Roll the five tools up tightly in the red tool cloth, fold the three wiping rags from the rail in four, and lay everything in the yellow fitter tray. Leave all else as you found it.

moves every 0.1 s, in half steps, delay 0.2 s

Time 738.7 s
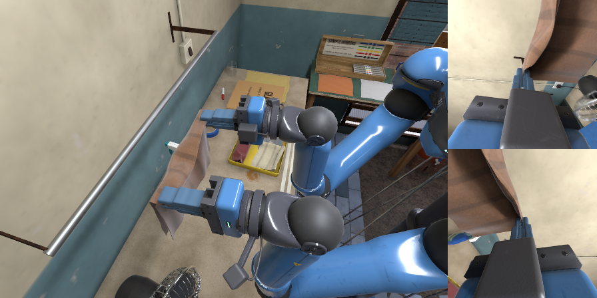C548 R489590353404514525487401504003e566658350 L475590304404514526513599496003e530661289

R517544568498498488500 L523544566496496489500
R515544562496496489500 L524544562497496491500
R512546553496496489500 L520546552499496490500
R509546544498496488500 L518546545498496488500
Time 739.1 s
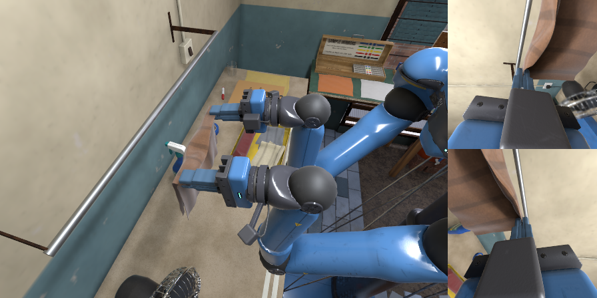C548 R492600368405522522479402505003e565665362 L480600319405522523522597495003e536667305

R504548535498494488500 L515548537498494488500
R498552530498492488500 L516552533498492488500
R495556529497490486500 L515558531497490486500
R492562530497488484500 L514564529497488484500
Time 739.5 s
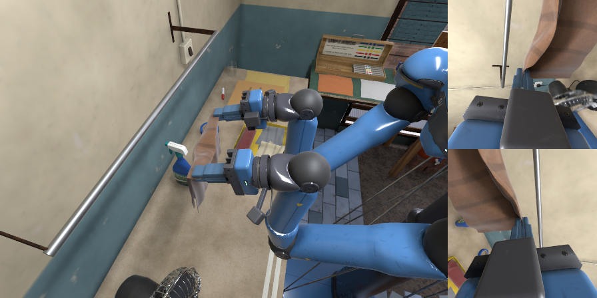C548 R493611377406531518470405506003e567670371 L484611328407531518530595495003e544672314

R490568531499486484500 L514568529497486484500
R486572528499484484500 L514570527499484484500
R483574525499482484500 L514572523499482485500
R482572521499482485500 L512572517499482485500
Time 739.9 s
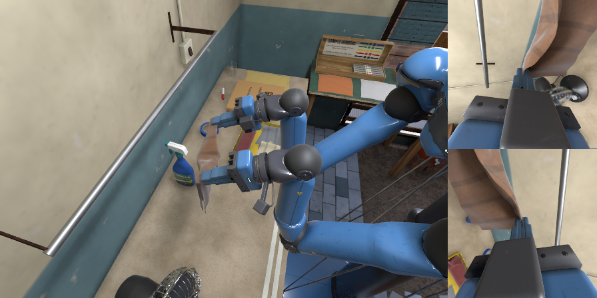C548 R491626383410542507458409503003e570676382 L487626334410542508542591497003e555679319

R483570517499484485500 L510572511501484485500
R482570510500484487500 L509570507501484485500
R481570507502482487500 L508568504499484485500
R480566503502484487500 L507568502500484487500
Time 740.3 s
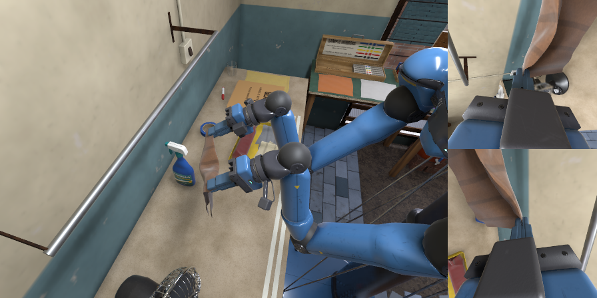C548 R486642387414552496448414498003e576681390 L489642337415552496552586503003e564685319

R477566500502484489500 L507568502502484489500
R475568496502482489500 L506568500502482489500
R477568493502482489500 L506568498502482487500
R476568491502482489500 L506568500502482489500
